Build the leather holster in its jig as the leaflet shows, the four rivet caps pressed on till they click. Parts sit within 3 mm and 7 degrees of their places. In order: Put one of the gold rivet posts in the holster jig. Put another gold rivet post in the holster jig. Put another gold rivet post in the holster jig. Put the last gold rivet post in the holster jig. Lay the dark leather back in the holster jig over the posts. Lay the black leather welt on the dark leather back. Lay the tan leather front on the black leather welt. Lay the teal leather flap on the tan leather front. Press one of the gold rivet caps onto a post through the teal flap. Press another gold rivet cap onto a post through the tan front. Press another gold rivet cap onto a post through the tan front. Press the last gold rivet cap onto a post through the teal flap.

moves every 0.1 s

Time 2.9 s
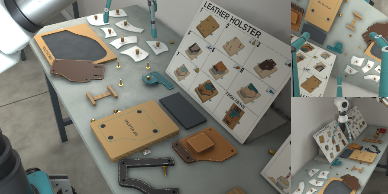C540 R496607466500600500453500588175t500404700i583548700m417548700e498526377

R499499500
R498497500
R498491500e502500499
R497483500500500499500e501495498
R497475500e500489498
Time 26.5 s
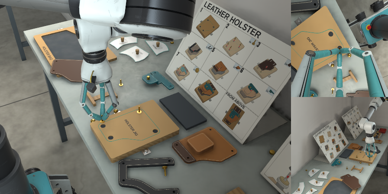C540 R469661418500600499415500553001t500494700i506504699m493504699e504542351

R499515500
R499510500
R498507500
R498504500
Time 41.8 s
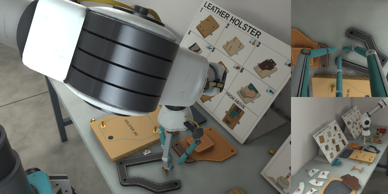C540 R520670385503600496400503494025t500481699i516509700m483509700e493545320

R497483498499509500500
R495486494499513500500m500501500
R493490490498518499500
R491494486498520499500
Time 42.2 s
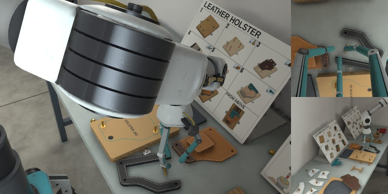C540 R519666382502600494401503511030t500479699i518511700m481511700e492543318

R490496485498521499500
R490498484498522499500
R491499485498521500500e495497491
R492500487498519500500
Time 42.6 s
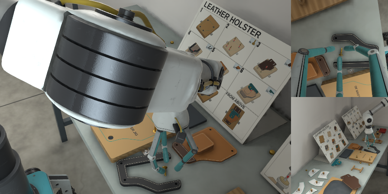C540 R516666377501600491406504535030t500479699i518511700m481511700e490543314

R494500491498515499500
R495499493499511499500
R496499496499507499500
R497499497499505500500
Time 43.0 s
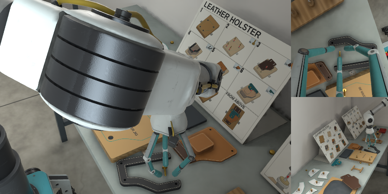C540 R515666374501599490412506547030t500479699i518511700m481511700e489543313

hold
R499499500500501500500
hold
hold
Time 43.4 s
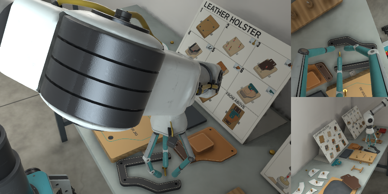C540 R515666374501599490412506548030t500479699i518511700m481511700e489543313

hold
R498504501500499500500
R498508501500498500500
R498511501
